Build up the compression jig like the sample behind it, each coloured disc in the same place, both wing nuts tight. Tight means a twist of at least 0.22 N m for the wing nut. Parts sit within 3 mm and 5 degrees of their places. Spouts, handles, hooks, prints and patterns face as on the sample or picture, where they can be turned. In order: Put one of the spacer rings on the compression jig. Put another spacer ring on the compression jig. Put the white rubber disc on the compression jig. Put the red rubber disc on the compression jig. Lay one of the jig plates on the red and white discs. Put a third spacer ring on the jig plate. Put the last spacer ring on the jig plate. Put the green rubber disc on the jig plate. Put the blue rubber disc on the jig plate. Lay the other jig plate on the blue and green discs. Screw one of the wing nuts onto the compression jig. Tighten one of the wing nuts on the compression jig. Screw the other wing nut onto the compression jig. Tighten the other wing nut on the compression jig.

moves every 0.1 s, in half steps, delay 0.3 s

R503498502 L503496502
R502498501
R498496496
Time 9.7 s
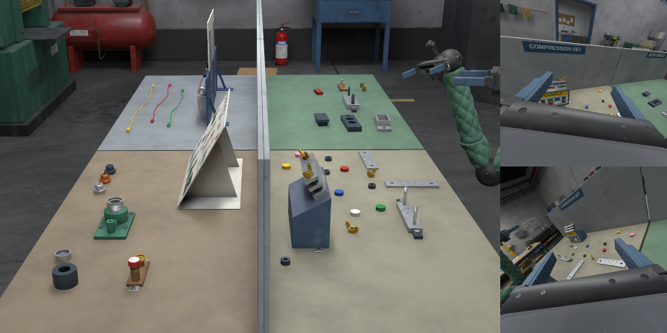C521 R650634819425507434439530573110e744743850 L634597663409507540540508591110e717701587

R492494490498498499500
R484494480499496497500e483490504
R476494470500496496500e479484510
R469492463502496494500e472478510
R464490453500494493500e464474508
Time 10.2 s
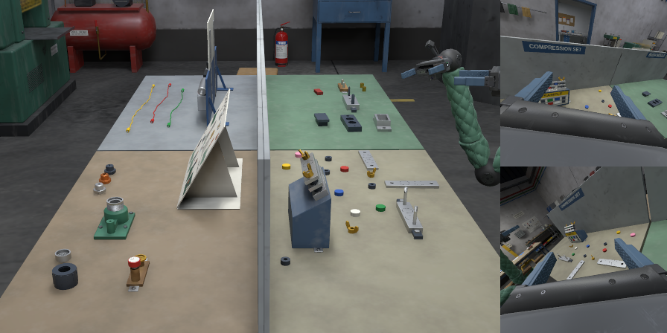C521 R649633818425507434438530573110e743743849 L634597663409507540540508591110e717701587

R460492443501492491500e460472510
R456494438502494489500e457468511
R452496431504494491500e454462513
R449500424505494489500e452456515
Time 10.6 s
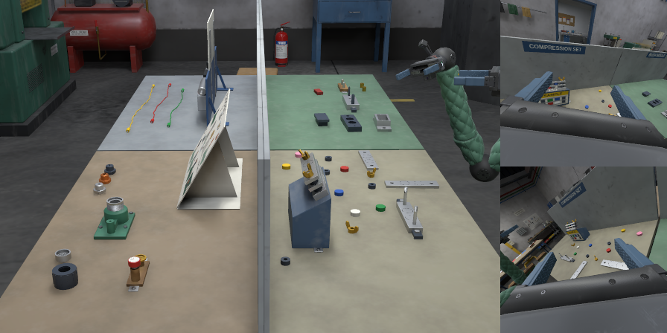C521 R641632810428511431437533570110e737738852 L634597663409507540540508591110e717701587

R448504421506496487500e450452515
R446510418507496485500e449446517
R446518415510496485500e449444517
R447524416510500485500e449440517
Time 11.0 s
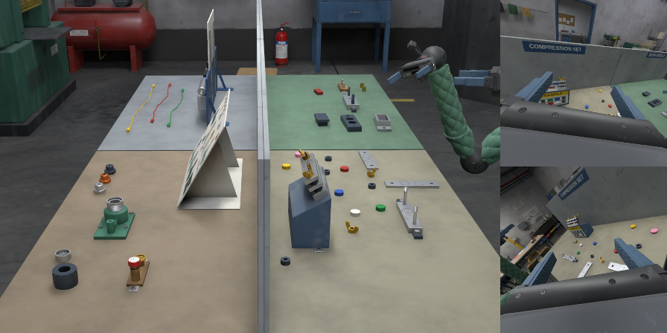C521 R630632794433519428437536568110e727730855 L634597663409507540540508591110e717701587

R448532419513502484500e450436518
R445542424515504484500e450432518
R445548431515506484500e452428519
R446556444517508485500e458430521
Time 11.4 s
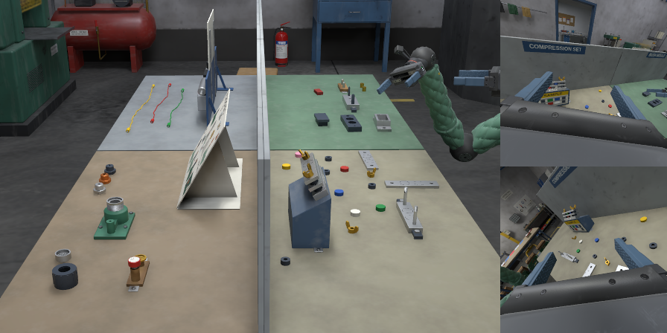C521 R619635778437529428439539569110e716717859 L634597663409507540540508591110e717701587

R446564455518510488500e461426520
R445570467519512489500e464426519
R446570484519514489500e467428517
R446572499519514489500e470428516
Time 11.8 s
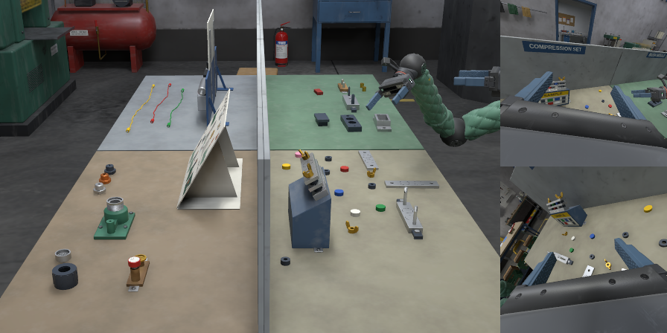C521 R605647760439546435447537576110e706702864 L634597663409507540540508591110e717701587

R448572514520516491500e475430517
R448570528520518494500e477432516
R451566539519518496500e481436514
R454558549517518496500e486440515
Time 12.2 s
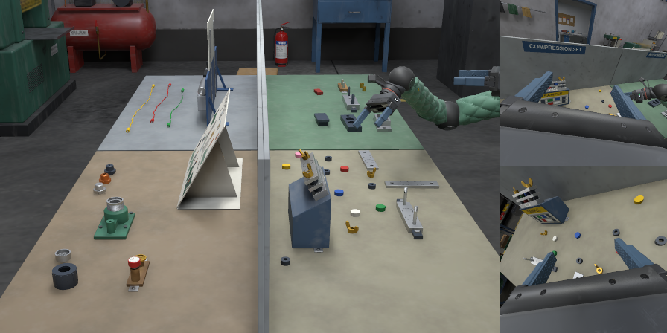C521 R592664755438560449458530586110e700686869 L634597663409507540540508591110e717701587

R457552555516518498500e488444511
R460546562516516498500e491450511
R463542564514516500500e492454509
R469534563514514500500e491460503
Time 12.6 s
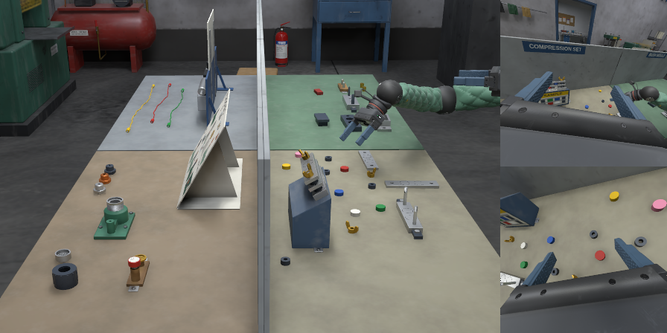C521 R581679763435568467471518594110e697671874 L634597663409507540540508591110e717701587

R473528561512514500500e492464502
R477522557509512501500e493472500
R483516548509510501500e492476497
R487512539507508500500e493484496
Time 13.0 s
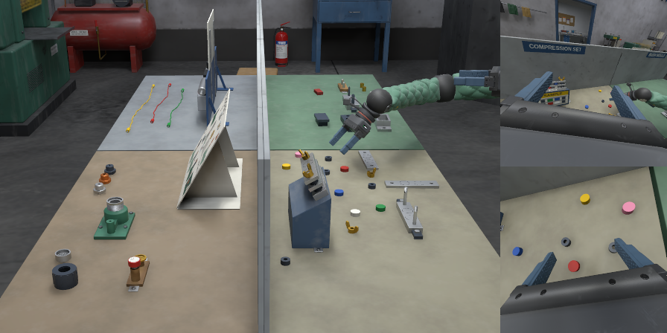C521 R572689776432572482483508598110e696661878 L634597663409507540540508591110e717701587

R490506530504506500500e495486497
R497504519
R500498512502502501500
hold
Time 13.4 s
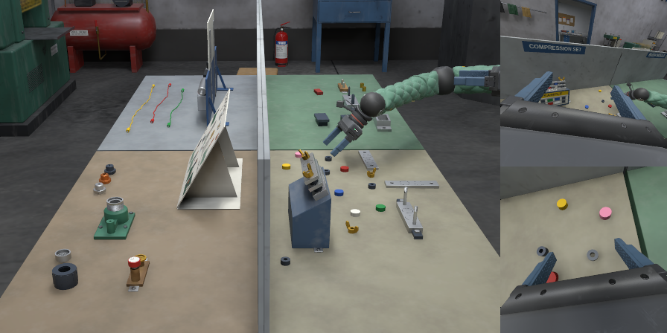C521 R568693786431572492491501600110e696654880 L634597663409507540540508591110e717701587

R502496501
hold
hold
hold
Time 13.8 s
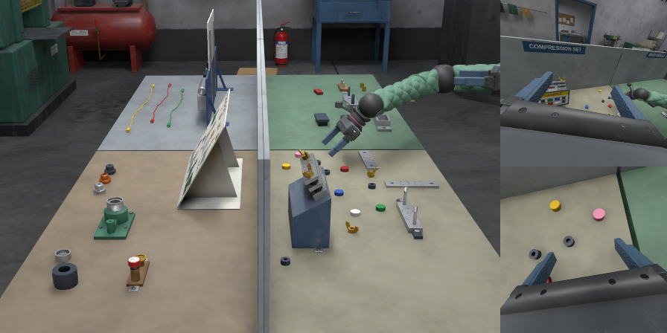C521 R567694789431572495492500600110e696653880 L634597663409507540540508591110e717701587

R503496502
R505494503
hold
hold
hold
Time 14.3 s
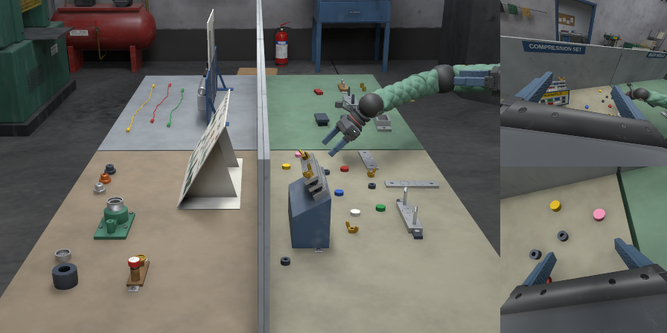C521 R567694789431572495492500600110e696653880 L634597663409507540540508591110e717701587

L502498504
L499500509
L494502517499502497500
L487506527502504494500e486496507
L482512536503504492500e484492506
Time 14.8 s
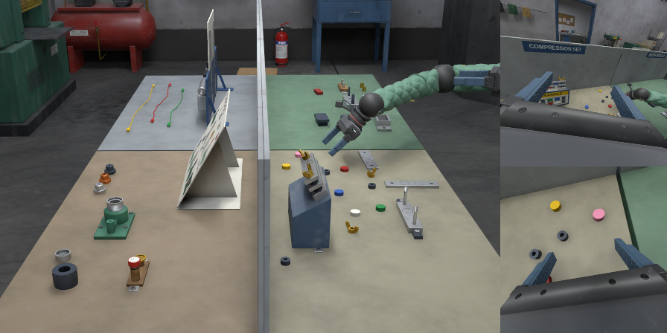C521 R567694789431572495492500600110e696653881 L634598663409507540540508591110e717701587

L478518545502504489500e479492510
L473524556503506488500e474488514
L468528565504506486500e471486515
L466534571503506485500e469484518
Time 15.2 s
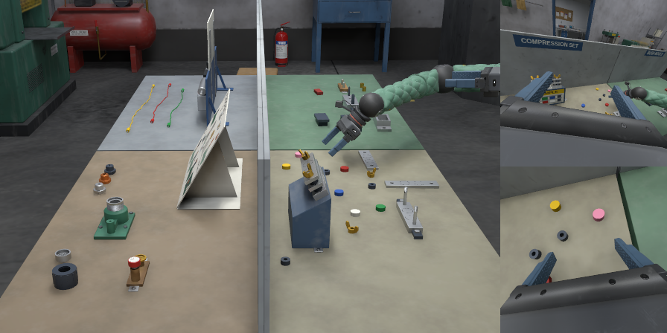C521 R567694789431572495492500600110e696653881 L630600669410511542543505590110e715699588

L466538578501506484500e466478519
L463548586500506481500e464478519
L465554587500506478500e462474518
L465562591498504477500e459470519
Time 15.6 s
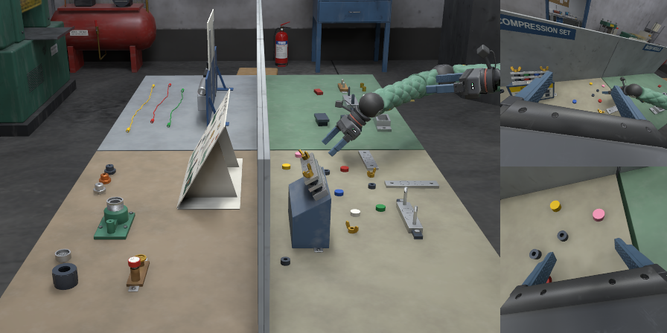C521 R567694789431572495492500600110e696653881 L622608684414520546547498588110e709695591

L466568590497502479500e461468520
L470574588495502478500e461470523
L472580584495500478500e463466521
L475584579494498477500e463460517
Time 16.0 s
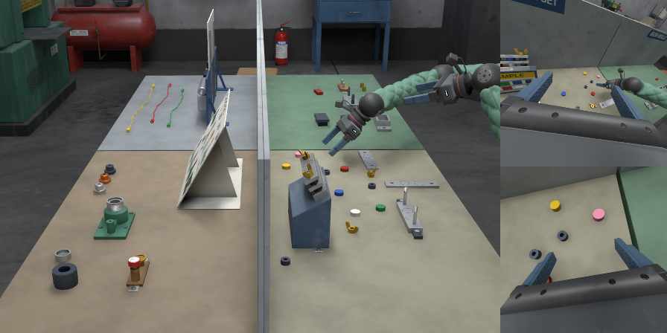C521 R567694789431572495492500600110e696653881 L614621702419533549549491587110e701689594

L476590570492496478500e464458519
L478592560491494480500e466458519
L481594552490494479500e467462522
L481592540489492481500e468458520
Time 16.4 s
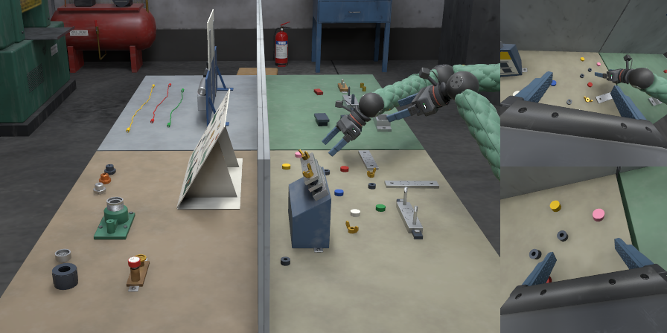C521 R567694789431572495492500600110e696653881 L607640720426548546546487588110e693680597

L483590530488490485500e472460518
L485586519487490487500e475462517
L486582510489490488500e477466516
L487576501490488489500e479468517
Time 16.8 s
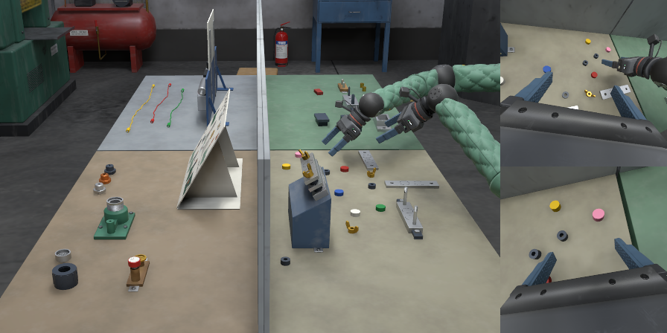C521 R567694789431572495492500600110e696653881 L602661730431562538539488591110e687671600

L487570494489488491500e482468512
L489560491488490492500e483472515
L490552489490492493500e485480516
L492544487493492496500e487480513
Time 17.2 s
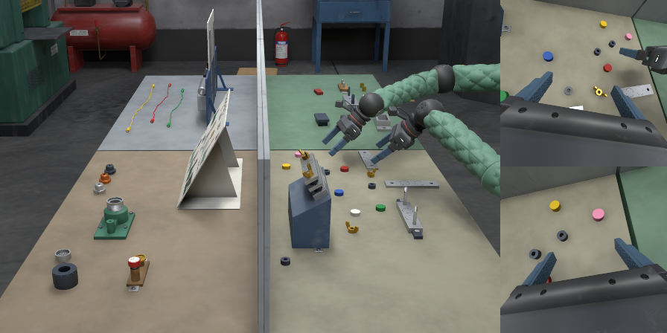C521 R567694789431572495492500600110e696653881 L598679732434570526530493595110e683662602

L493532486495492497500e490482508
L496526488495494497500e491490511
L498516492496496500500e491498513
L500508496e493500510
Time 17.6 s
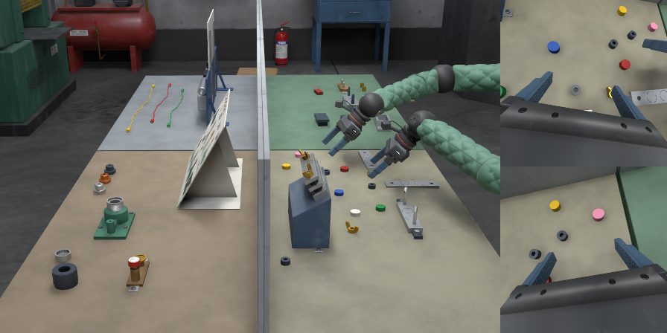C521 R567694789431572495492500600110e696653881 L595691729435574517523498597110e680656604

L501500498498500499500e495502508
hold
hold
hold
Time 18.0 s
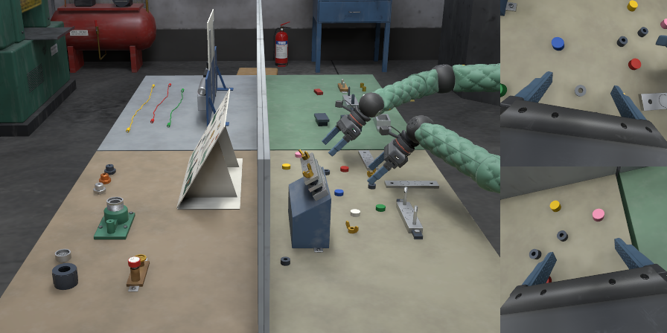C521 R567694789431572495492500600110e696653881 L595695728435575514521500598110e680653604

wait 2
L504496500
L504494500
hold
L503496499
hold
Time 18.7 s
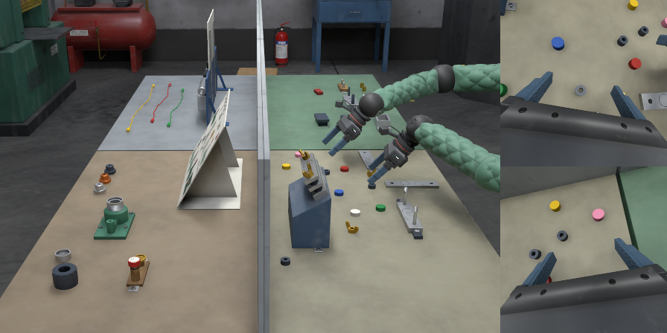C521 R567694789431572495492500600110e696653881 L595694728436576514521500598110e680653604

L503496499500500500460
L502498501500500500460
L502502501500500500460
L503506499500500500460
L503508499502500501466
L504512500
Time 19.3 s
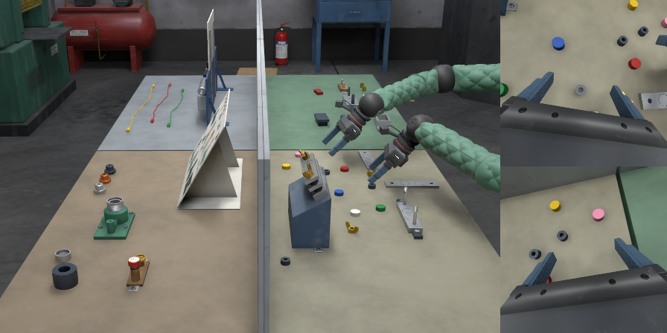C521 R567694789431572495492500600110e696653881 L595694728436576514521500598096e680653604

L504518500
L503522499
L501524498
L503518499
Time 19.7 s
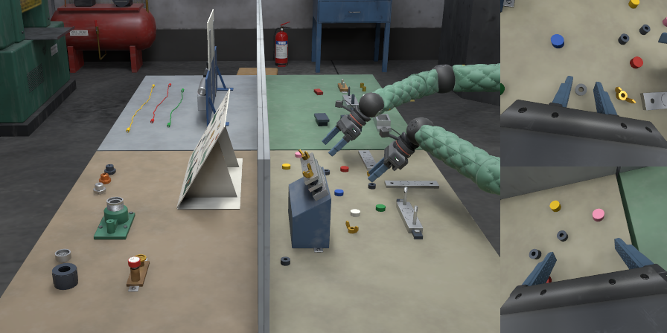C521 R567694789431572495492500600110e696653881 L595697728436575514521500598040e680654604

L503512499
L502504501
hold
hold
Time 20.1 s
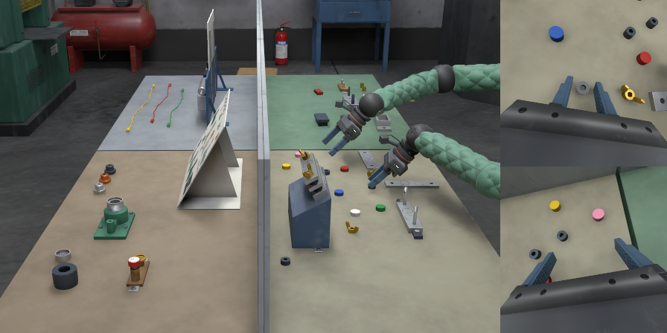C521 R567694789431572495492500600110e696653881 L595702728436575514521500598040e681657604

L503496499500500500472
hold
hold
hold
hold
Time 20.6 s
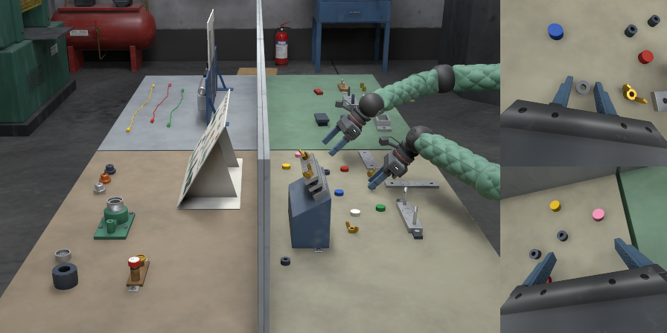C521 R567694789431572495492500600110e696653881 L595703728436575514521500598040e681658604

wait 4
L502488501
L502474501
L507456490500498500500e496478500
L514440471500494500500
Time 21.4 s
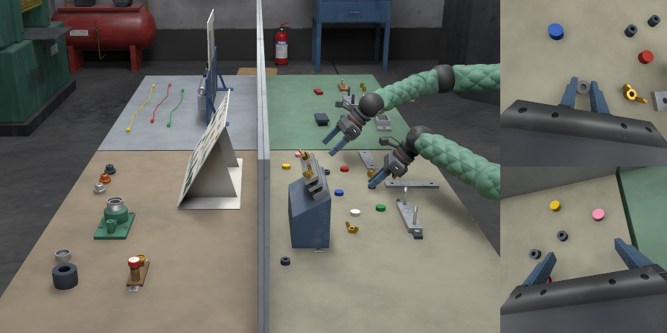C521 R567694789431572495492500600110e696653881 L595703728436575514521500598024e681658604

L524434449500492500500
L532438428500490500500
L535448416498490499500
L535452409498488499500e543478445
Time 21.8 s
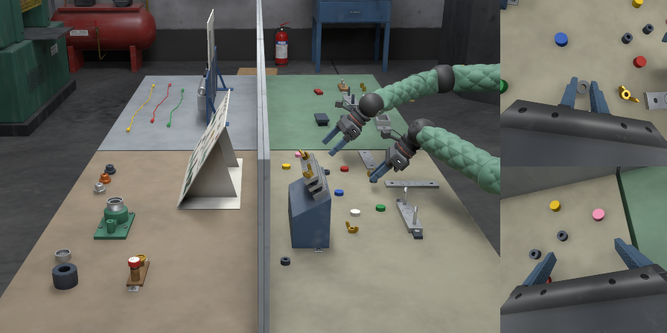C521 R567694789431572495492500600110e696653881 L596697726436575513520500598024e681653601

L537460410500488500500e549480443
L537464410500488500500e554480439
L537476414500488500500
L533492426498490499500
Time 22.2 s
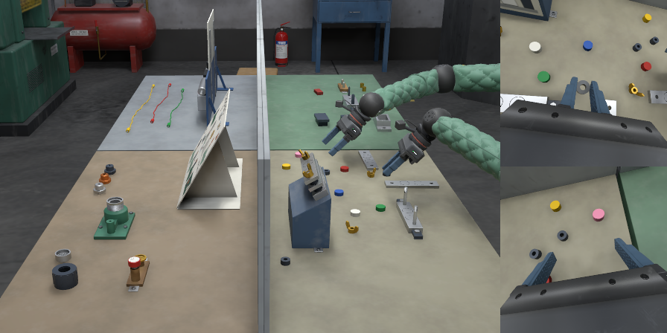C521 R567694789431572495492500600110e696653881 L603683708435576507511500599024e691647588

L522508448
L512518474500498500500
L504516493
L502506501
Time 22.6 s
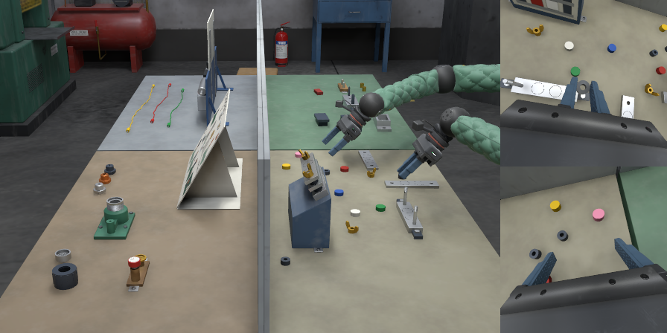C521 R567694789431572495492500600110e696653881 L610679689435576502503500600024e703644575

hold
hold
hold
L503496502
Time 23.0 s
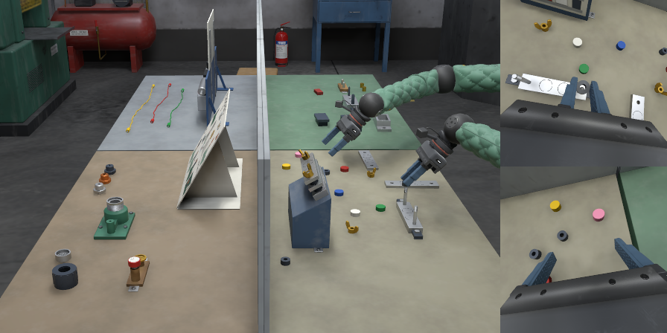C521 R567694789431572495492500600110e696653881 L611682685435576502502500600024e706645573

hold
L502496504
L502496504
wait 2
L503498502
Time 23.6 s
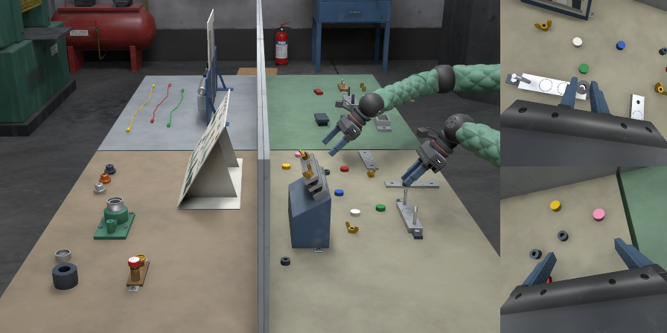C521 R567694789431572495492500600110e696653881 L612682685435576502502500600024e706645573

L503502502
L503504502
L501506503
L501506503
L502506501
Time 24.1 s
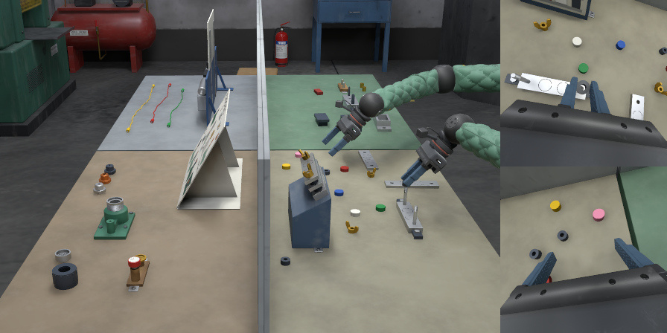C521 R567694789431572495492500600110e696653881 L612683686435576502502500600024e706646573

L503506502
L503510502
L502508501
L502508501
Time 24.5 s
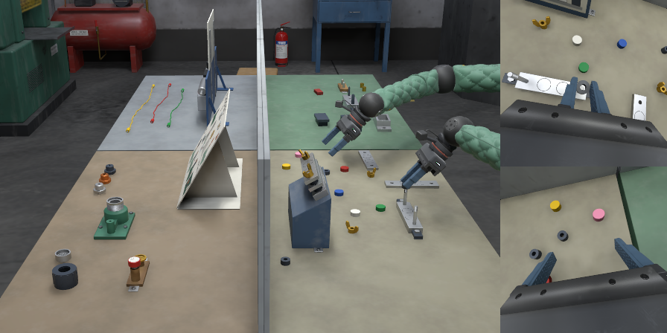C521 R567694789431572495492500600110e696653881 L612685686435576502502500600024e706646573

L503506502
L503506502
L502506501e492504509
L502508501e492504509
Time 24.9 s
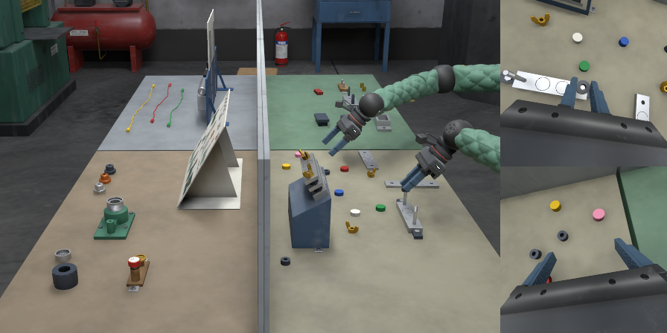C521 R567694789431572495492500600110e696653881 L612687686435576502502500600024e706648573

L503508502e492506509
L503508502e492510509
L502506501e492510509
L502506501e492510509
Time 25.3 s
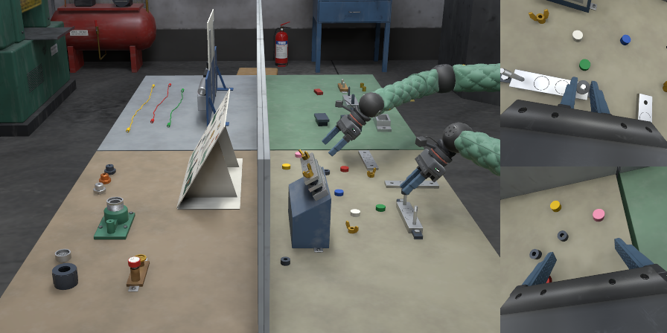C521 R567694789431572495492500600110e696653881 L612689686435576502502500600024e707648573

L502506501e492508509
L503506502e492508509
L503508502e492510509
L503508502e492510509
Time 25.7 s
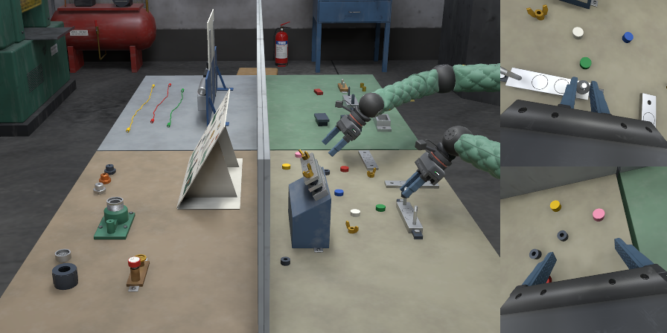C521 R567694789431572495492500600110e696653881 L612692686435576502502500600024e707649573

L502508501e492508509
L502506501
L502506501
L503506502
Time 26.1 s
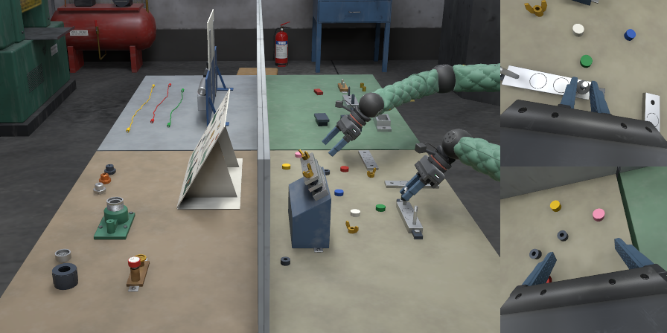C521 R567694789431572495492500600110e696653881 L612694686435576502502500600024e707650573

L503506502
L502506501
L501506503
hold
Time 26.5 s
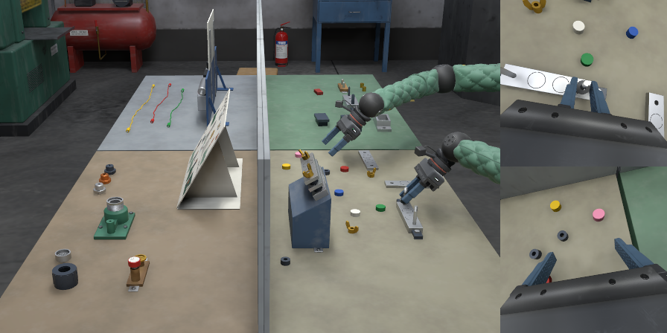C521 R567694789431572495492500600110e696653881 L612696686435576502502500600024e707651573

L503498502
hold
hold
R491496492500498500460 L502498501500500500520
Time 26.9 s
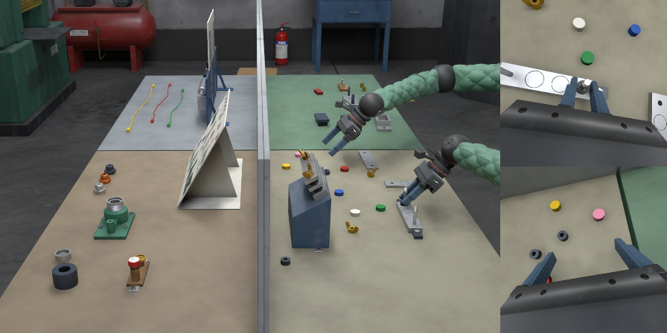C521 R567694789431572495492500600110e696653881 L612698686435576502502500600024e707651573

R478494479500498500460
R458496458500496500460
R443502444500494500460 L502496501
R445520448500494500468 L502490501
R458536458499494502500 L503482502
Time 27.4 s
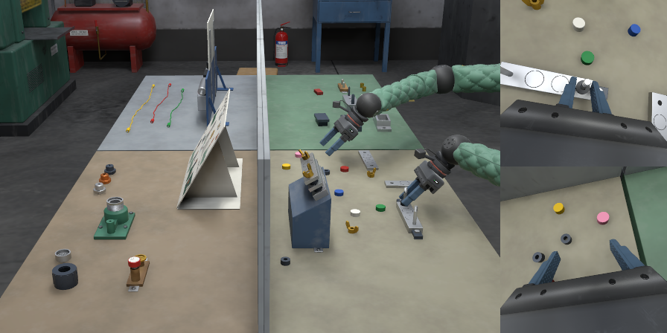C521 R564694786431572494491500600083e694653878 L612698686435576502502500600038e707652573

R478538479499496502500 L503466502
R495526497 L503450502
R503512502 L500428496497498501500e488470504
Re493502486 L498412484496496500500
